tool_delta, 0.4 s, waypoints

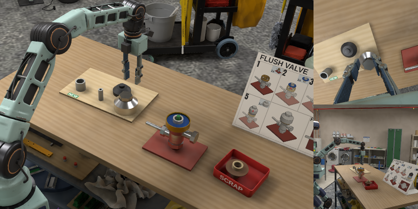R -53 895 1296, 0 100 -1, 83 -1 -56, 42. Base. Camera 1038, 3 62 78, 100 -5 0

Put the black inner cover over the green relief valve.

R530425542500500485500 B500500500
